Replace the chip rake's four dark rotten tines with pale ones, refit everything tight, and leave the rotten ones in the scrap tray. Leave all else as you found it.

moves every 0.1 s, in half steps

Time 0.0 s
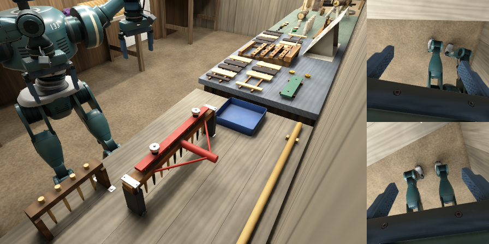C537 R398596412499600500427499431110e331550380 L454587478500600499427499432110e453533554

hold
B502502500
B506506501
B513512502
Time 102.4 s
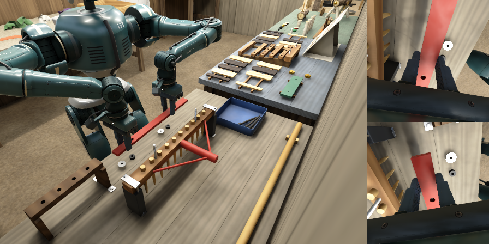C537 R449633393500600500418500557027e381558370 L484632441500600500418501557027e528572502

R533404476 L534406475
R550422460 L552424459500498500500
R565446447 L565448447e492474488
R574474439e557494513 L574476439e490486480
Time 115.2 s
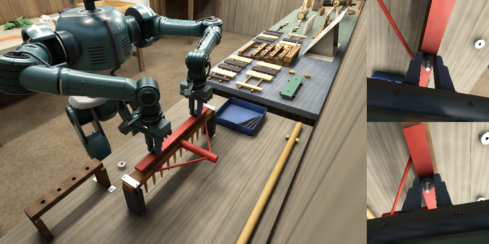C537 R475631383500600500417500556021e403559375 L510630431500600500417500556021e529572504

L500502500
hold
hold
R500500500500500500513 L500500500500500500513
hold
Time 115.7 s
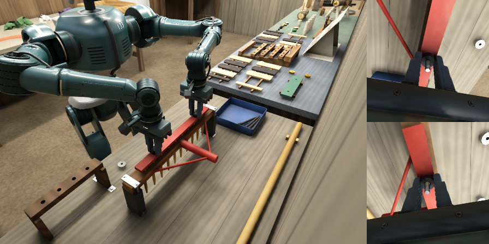C537 R475632383500600500417500556024e403559375 L510630431500600500417500556026e529572504

hold
hold
hold
R500498500
R500486500 L500486500
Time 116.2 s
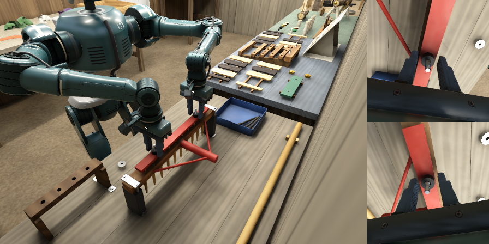C537 R475631383500600500417500556034e403559375 L510630431500600500417500556034e529572504

R500462500 L500462500
R488446508500500500514 L487446509500500500514
R465442523 L460444525e502468514
R437458537 L437462540e503472519
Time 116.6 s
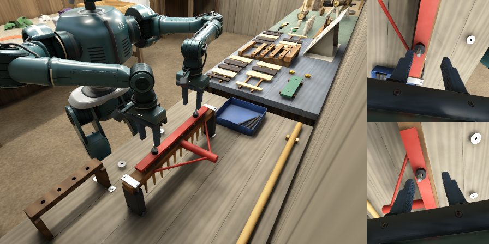C537 R471621386500600500417500556048e399554375 L505620434500600500417500556048e529568505

R415484552 L416486553
R406514557 L407514558
R409536557e436502488 L409534557
R415554552e445510490 L416552553
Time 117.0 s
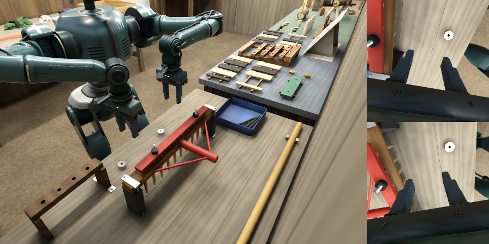C537 R451624398500600500417500556048e384552372 L486623446500600500417500556048e530567508

R426570547e462522491 L426570547
R440586538 L440586538
R455600527 L456598529
R471606518 L472606517e495556488
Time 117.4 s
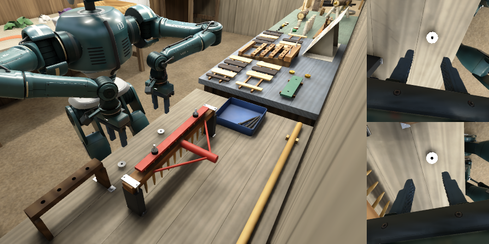C537 R439643405500600500417500556048e379559370 L474643454500600500417500556048e529576505

R484610509 L482610510e494556490
R493602504 L491600505e493550493
R499580501 L499576501
R501548501 L500546500
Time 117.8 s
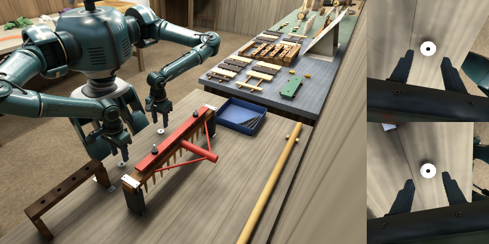C537 R438662406500600501417499556048e383570369 L473662455500600501417499556048e528587503

R500520500 L501522501
hold
hold
hold
R497522500 L499520499
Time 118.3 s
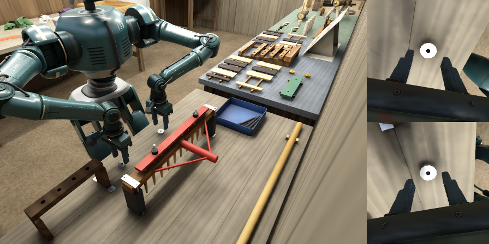C537 R438664406500600500417500556048e384572369 L473663455500600500417500556048e527588503

R496542498 L499542499
R499548499 L499548499
R500538500 L499538499
R499522501 L500522500
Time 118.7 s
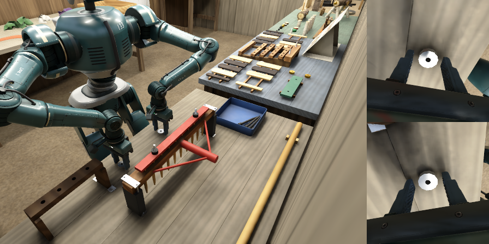C537 R437672406500600501417499556048e386577369 L473672454500600501417500556048e526593502

hold
R500500500 L500500500
R500500500500500500460 L500500500500500500460
R500500500500500500460 L500500500500500500460
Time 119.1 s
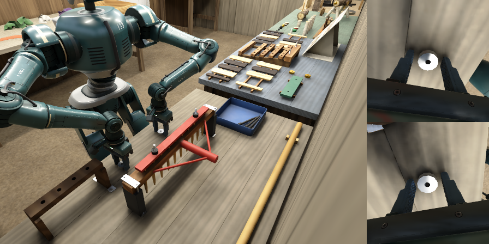C537 R437673406500600500417500556040e386578369 L473673454500600501417500556042e526594502

R500500500500500500460 L500500500500500500460
R500500500500500500465 L500500500500500500462
hold
hold
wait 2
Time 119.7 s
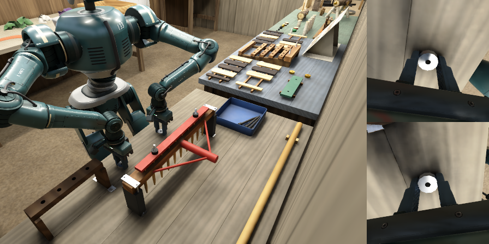C537 R437673406500600500417500556029e386578369 L473673454500600501417500556031e526594502

R500478500500498500500 L500478500500498500500
R500450500500490500500 L500454500500490500500
R500420500500464500500 L499434499500458500500
R501402499500438500500 L500422500500426500500e509472510
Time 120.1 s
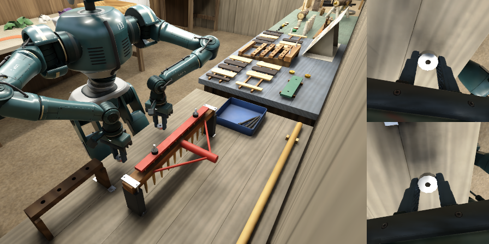C537 R437661406500600501409500541029e383572369 L473662454500600500407499537031e527591503

R503392497499424501500 L500416500500408500500e509472510
R507392496499422501500 L501416499499406499500e508468506
R516394491500420500500 L506418498499406499500
R525396486500420500500 L512416492500406500500
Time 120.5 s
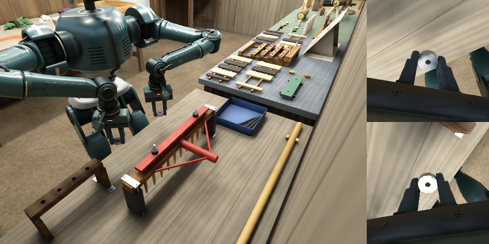C537 R440638404500600500401500484029e378559370 L474644454500600500405500470031e529584505

R538402477499420501500 L516418488500404500500
R551414470499420501500 L522424486500406500500
R566430460500420500500 L531428481500406500500e504458504
R578444452500420500500e548488508 L540430475500404500500
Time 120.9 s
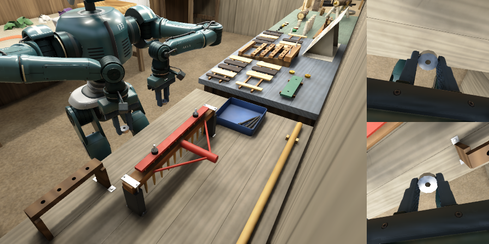C537 R452621397500600501426500432029e381553372 L479628450500600500446500416031e530577506

R587464447499420501500e562492509 L547440469499404499500
R589482447497422500500e569500511 L554450465499406499500
R587498447499428499500 L565464461499406499500
R578508452499440499500 L569472457499406499500
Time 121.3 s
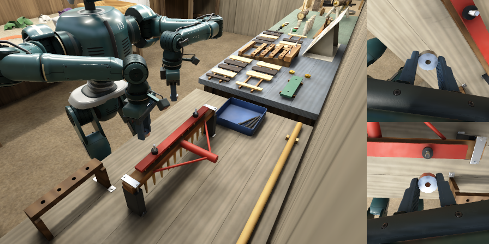C537 R470617386499600501471500404029e395553374 L491618443500600500513500401031e530570507

R551520468499466499500 L569484457499406499500
R525526483 L568492456499408499500
R507520493 L568502456499418499500
L563508460499432499500
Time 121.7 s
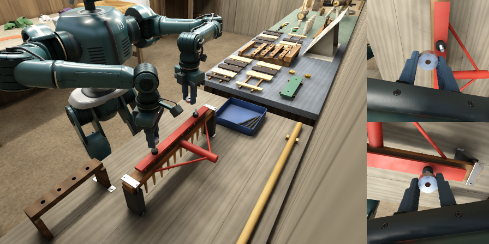C537 R475621383500600500481500402029e401557375 L506617434500600500569500428031e529569505

L542518476499460499500
L520524490
L507518496
L501506499500500500500
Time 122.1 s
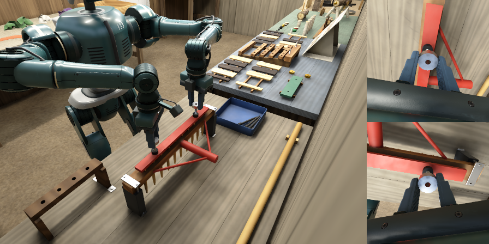C537 R475621383500600500481500402029e401557375 L510621431501600500577499437031e529571504

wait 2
R500500500
R500502500 L499502501
R500506500 L499506501
R500510500 L499508501
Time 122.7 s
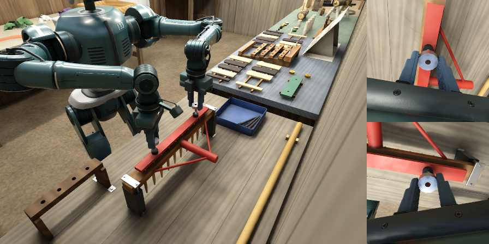C537 R475622383500600500481500402029e401557375 L510621431500600500577499437031e529572504

R500510500 L500508500
R500508500 L500508500
R500508500 L500510500
R500498500 L500500500
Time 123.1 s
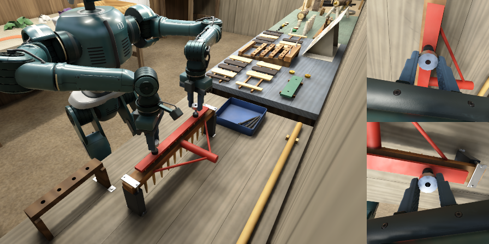C537 R475624383500600500481500402029e401558375 L510622431501600499578499437031e529572504

hold
hold
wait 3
L501502499
hold
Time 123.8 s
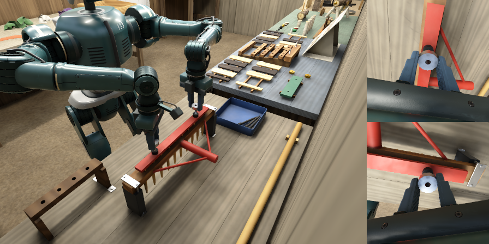C537 R475623383500600500481500402029e401558375 L510622431501600500577499437031e529572504

L503502500
L501500501
L500500503
L498500504
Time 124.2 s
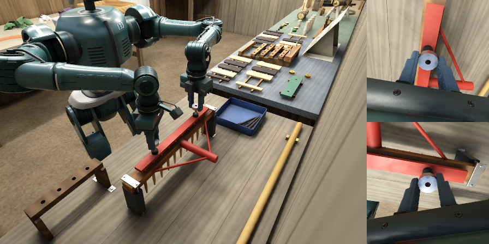C537 R475623383500600500481500402029e401558375 L510622431500600499577499437031e529572504

hold
L497500503
L496500501
L497500500
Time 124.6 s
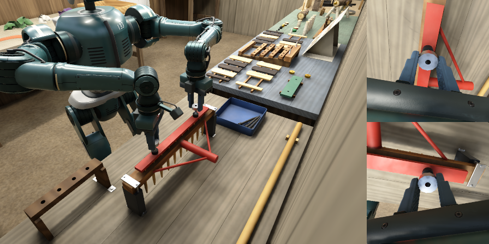C537 R475623383500600500481500402029e401558375 L510622431501600499578499437031e529572504

hold
L499500499
L501500499
hold
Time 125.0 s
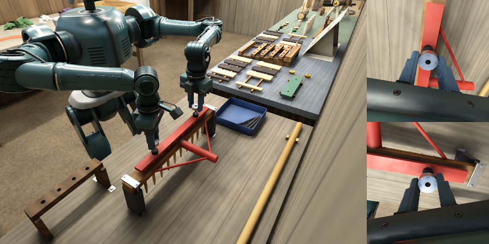C537 R475623383500600500481500402029e401558375 L510623431500600500577499437031e529572504

L501498501
L500498503
hold
hold
R500502500 L499502501
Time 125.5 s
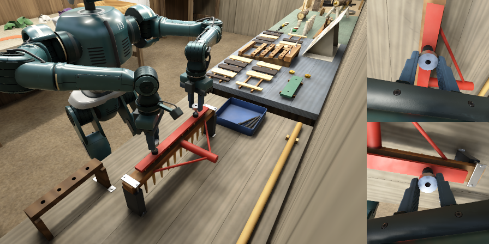C537 R475623383500600500481500402029e401558375 L510622431501600500578499437031e529572504

R500506500 L499506501
R500508500 L499508501
R500508500 L500510500
R500508500 L500510500
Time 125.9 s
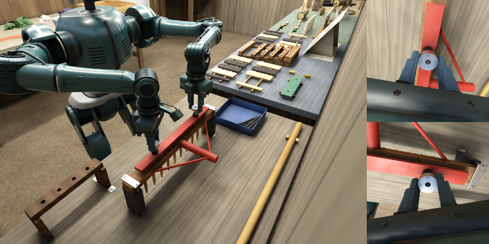C537 R475625383500600500481500402029e402559375 L510624431501600500578499437031e529573504

R500510500 L500510500
R500510500 L499508501
R501508501 L499508501
R501506501 L500506500
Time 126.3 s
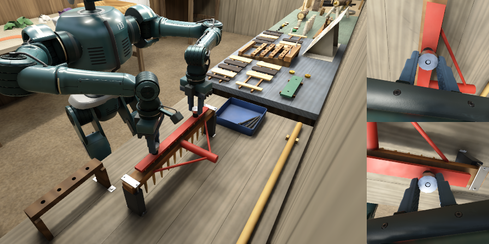C537 R475627383500600500481500402029e402560375 L510626431501600499578499437031e529574504

L499504501
R500498500 L500498500
L499498501
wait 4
R500498500500526500500 L499498501501526501500
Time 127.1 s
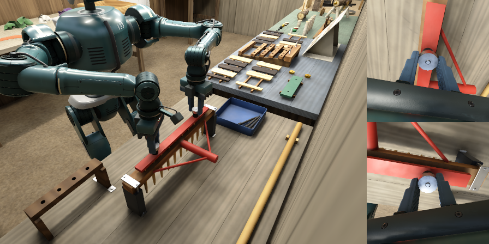C537 R475627383500600500481500402029e402560375 L510626431501600499578499437031e529574504

R500500500500558500500 L499500501501556501500
R500500500500586500500 L499500501501580501500
R500500500500602500500 L499500501503596500500
R500500500501612499500e500488503 L499500501503606500500e500496500
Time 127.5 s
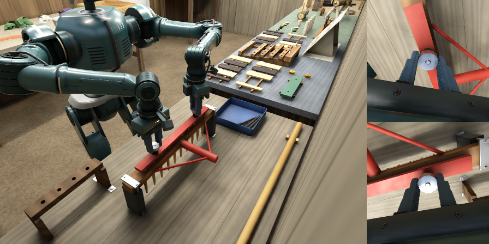C537 R475627383499600500431499428029e402559375 L510626431501600499534499406031e529575504

R500500500501614499500 L499500501503606500500
R500500500501612499500 L499500501503604500500
R500500500501614499500e501484504 L500500500503606500500
R500500500501616499500 L500500500504608499500
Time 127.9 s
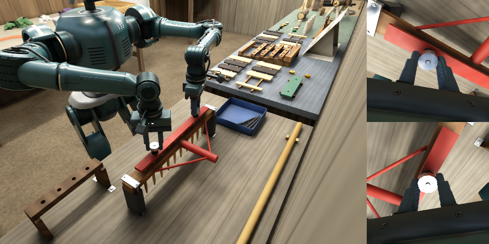C537 R475627383499600500400499502029e403556376 L510626431500600499459499409031e529575505

R500500500501616499500 L500500500504608499500e499494496
R500500500500614497500 L500500500504606499500
R500500500500612497500 L500500500503606500500
R500500500500614497500 L499500499501608499500
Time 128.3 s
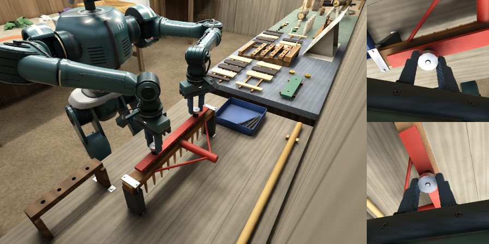C537 R476627383499600500435499576029e403553377 L510626431500600500407500464031e529575504

R500500500500614497500e501482507 L499500499501606499500e499496499
R500500500500614497500 L499500499501606499500
R499500501500614497500 L499500499501606499500
R499500501500614497500e504480507 L499500499501608499500
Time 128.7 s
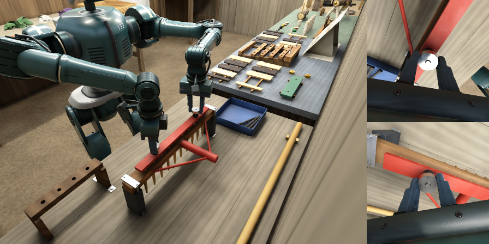C537 R476627383500600500512500599029e404550378 L511626431500600500408501540031e529575504

R499500501501614499500 L497502500501608499500
R499500501501614499500 L497502500500608500500
R499500501501614499500 L497502500501606501500e501496499
R499500501501614499500e503494503 L497502500503606500500
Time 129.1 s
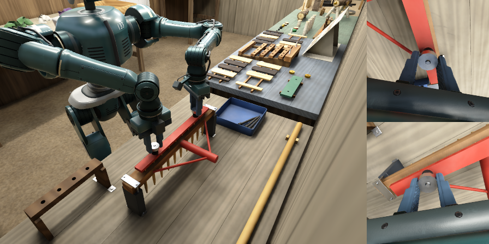C537 R475627383500600500582500558029e405546380 L511626431501600499463501593031e529574504

R499500501501616499500 L497502500503606500500
R500502503503614497500e497504497 L496502501503606500500
R500502503503616497500 L496502501503608500500
R500502503502614496500e497504497 L496502501503608500500
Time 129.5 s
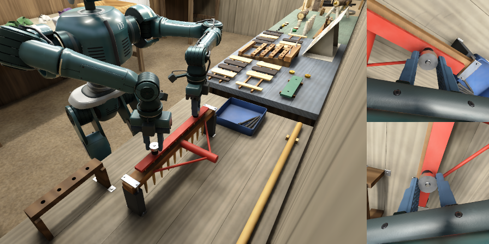C537 R475627383499600500598500478029e406545381 L511626431501600499538501592031e529574505

R501502501500612497500e497506497 L496502501504608502500
R501502501501596499500 L496502501504606502500
R501502501501574499500 L496502501503604500500e500498500
R501502501500542497500 L497502503503590500500
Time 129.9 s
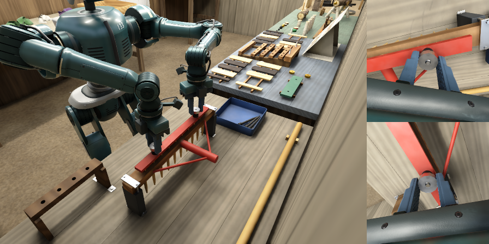C537 R475627383499600500560500420029e406545381 L511626431500600499592500539031e529575504

L497502503503570500500
L497502503501540499500
hold
hold
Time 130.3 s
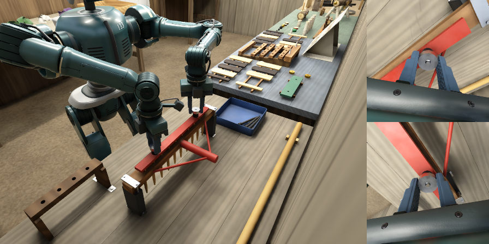C537 R475627383499600500555500416029e406545381 L510627431500600499600500507031e529575504

R500500500500500500500 L500500500500500500500
hold
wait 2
R501500501500472497512 L499500501501472499510
R501502501500442500500 L499502501500440500500
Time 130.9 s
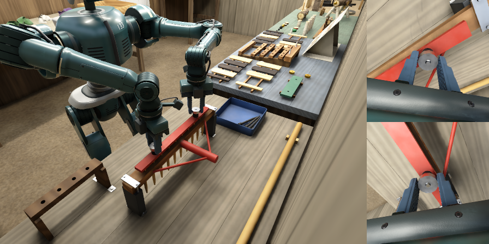C537 R476627383500600500566500425036e405545381 L510627431500600500598500520037e529575504

R500502500500416500500 L499502501500414500500
R500500500500398500500 L501502501499396499500
R499498499499390499500 L500500500499388499500e501496501
R500500500497388500500 L500500500497386500500
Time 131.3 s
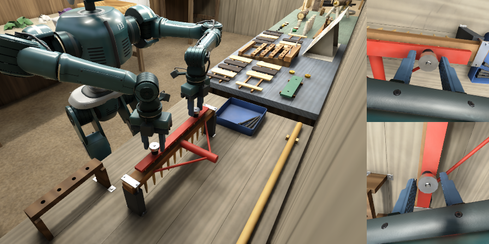C537 R475628383500600500599500489041e404549379 L510627431501600499557500582041e529575504

R500500500499388501500 L500500500499386501500
R500500500499388501500e498512494 L500500500499386501500
R499500499500388500500 L500500500500386500500
R499500501500390500500 L500500500499388499500e500498500
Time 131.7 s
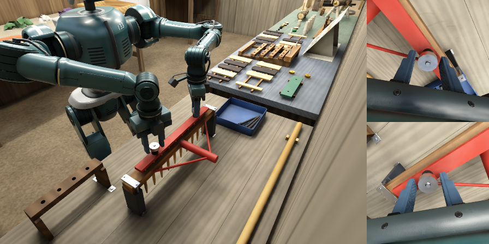C537 R475627383500600500576500565041e403552377 L510627431501600499478501597041e529576504

R500500500500390500500 L501502499499386499500
R500500500499390501500 L501500499499386501500
R499500499499388501500e500512497 L500500500499386501500e500498500
R500498500500388500500 L500500500499386499500
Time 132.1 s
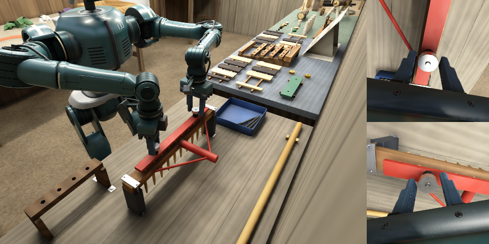C537 R475627383500600500505500600041e403555376 L510627431501600499413501549041e529576504

R500498500500388500500 L500500500499386499500
R500500500500388500500 L500500500499386501500
R500502500500388500500e497508497 L500500500499386501500e500498500
R500500500500386500500 L500500500497386500500
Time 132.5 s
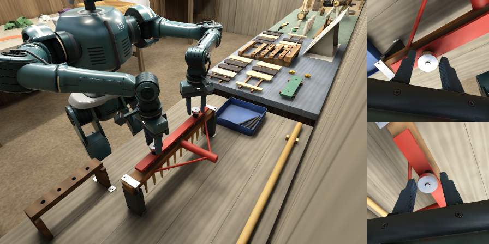C537 R475627383500600501430499572041e402558375 L510627431501600500405500469041e529576504

R499500501500388500500 L500500500499388499500
R499500501500388500500 L500502500500386500500
R499500499497388500500 L501500499499386501500e500498500
R500500500497388500500 L501498499497386500500
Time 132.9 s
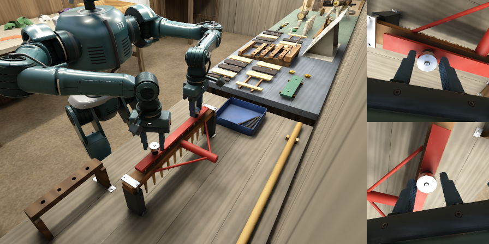C537 R475627383500600500400500498041e402560374 L511627431500600500459500409041e529576504

R500500500500388500500 L500498500499384499500
R500500500501388501500 L500502500499386499500
R499500499499388501500 L501500499497388500500e501496501
R500500500497390500500e500506500 L500500500497390500500
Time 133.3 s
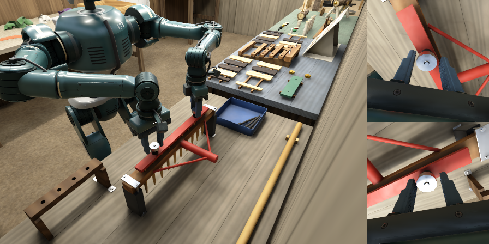C537 R475627383500600500434500425041e401563374 L511627431501600500540499408041e529576504

R500498500500406500500 L500498500499402501500
R500498500500434500460 L500500500500430500460
R500502500500486500500 L500504500500486500500
R500500500500540500500 L499500499500542500500
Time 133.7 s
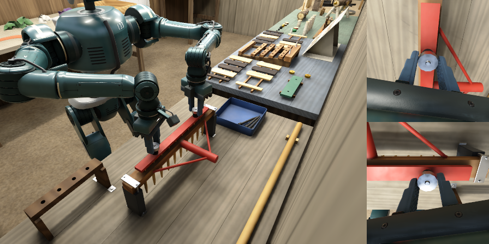C537 R475627383500600500459500409031e401563374 L510627431500600500567500425031e529576504

R500500500500582500500e503488503 L503500497500584500500
R500500500500604500500 L503500497500604500500
R500500497501612499500 L503500497500614500500
R500500497501614499500 L503500497500616500500
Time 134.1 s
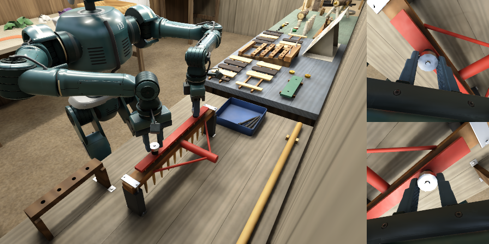C537 R475627383500600500408500461031e402562374 L510627431500600499498499400031e529577504

R497500497501616499500 L503500497503616500500e499494496
R497500497501616499500 L503500497503616500500
R496500496500616500500e500484503 L503500497501618499500
R496500496500616500500 L503500497501618499500
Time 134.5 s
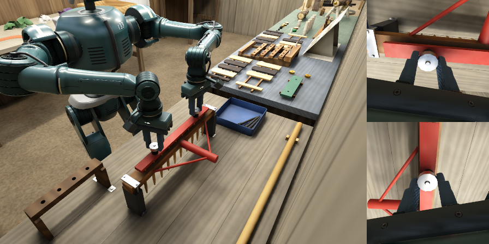C537 R476627383500600500409500542031e402560375 L510627431500600500425500434031e529576504

R495500497501614501500 L503500497501616499500
R495500497501614501500 L502500496501616499500e500496500
R493500498501614501500 L502500496501616499500
R494500500500614500500e498482504 L502500496501616499500
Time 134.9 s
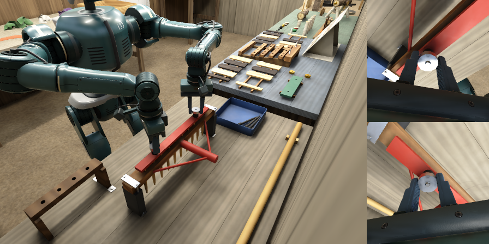C537 R476627383500600500470500595029e402558375 L510627431500600500401500511031e529576504

R496500501500614500500 L502500496500616497500
R496500501500616500500 L502500496499618499500e500496500
R496500501501614499500 L502500496500616500500
R496500501501614499500 L502500496500616500500
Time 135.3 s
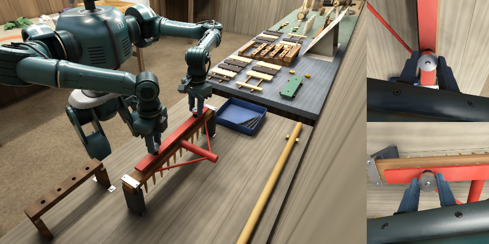C537 R476627383501600499551500586029e403554376 L510627431500600500442500581031e529576504

R496500501503614500500 L502500496500618500500
R496500501503614500500e501482507 L502500496501616499500e500494500
R496500501503616500500 L500500497501618499500
R496500501501614499500 L500500497501616499500
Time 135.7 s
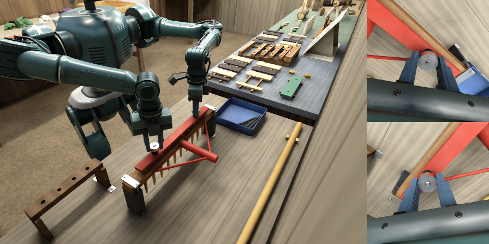C537 R475627383500600499598500520029e404551378 L510627431500600499521501598031e529575504

R496500501501614499500 L500500497503618500500
R496500501503614497500 L500500497503618500500e499494496
R496500501503616497500e504478510 L500500497501618499500
R496500501501612499500 L500500497501614499500
